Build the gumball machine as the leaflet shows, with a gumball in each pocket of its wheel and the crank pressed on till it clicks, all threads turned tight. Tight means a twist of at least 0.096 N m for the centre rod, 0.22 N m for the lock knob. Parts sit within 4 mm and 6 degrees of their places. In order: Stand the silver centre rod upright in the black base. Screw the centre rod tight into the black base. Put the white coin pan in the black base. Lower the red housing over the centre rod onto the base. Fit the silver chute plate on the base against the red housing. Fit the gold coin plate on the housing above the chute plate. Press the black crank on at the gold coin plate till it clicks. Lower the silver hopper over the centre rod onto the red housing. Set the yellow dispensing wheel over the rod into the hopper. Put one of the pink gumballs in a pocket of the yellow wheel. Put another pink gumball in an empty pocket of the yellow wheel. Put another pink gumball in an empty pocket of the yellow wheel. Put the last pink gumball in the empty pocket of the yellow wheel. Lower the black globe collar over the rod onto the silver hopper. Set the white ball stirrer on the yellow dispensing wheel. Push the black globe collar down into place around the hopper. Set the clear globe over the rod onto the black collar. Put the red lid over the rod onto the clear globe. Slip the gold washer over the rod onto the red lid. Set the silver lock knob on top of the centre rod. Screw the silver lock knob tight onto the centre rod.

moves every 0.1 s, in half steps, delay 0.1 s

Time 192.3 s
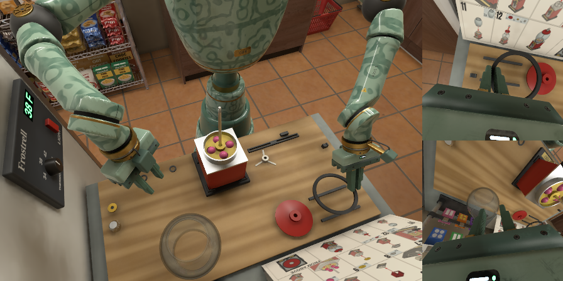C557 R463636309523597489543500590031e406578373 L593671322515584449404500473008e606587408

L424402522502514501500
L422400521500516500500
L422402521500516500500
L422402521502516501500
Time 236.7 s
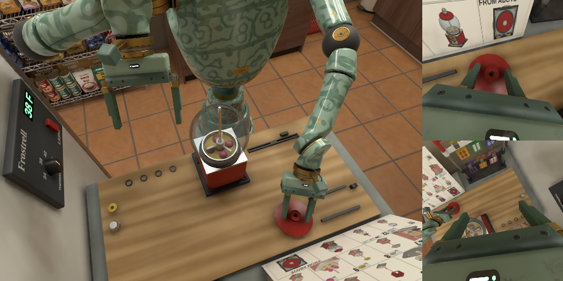C557 R465603326504584446400500493110e400587376 L555688303488576437402500518054e583613399

L500498500500500500460
L500498500500500500469
hold
hold
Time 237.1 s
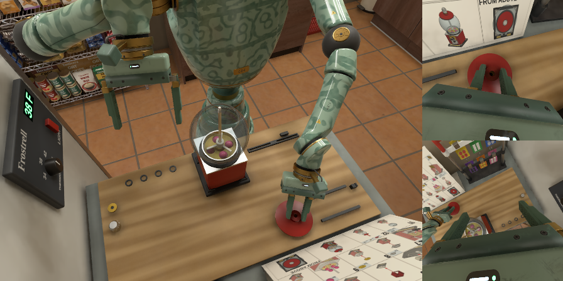C557 R465603326504584446400500493110e400587376 L555688303488577437402500518031e583613399

hold
hold
L499470502
L499438504
L489412515500506500500e544420493
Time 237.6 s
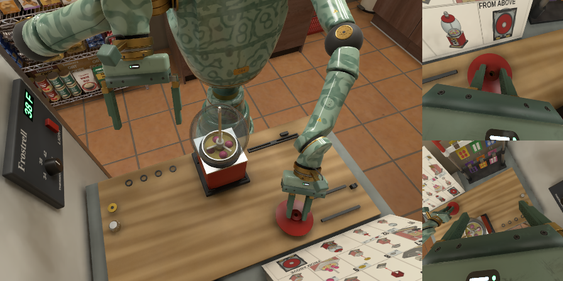C557 R465603326504584446400500492110e400587376 L555682303488576437402500518031e586608398

L478400531500512500500
L467394544503516499500
L461390550502518501500
L458390552500520500500
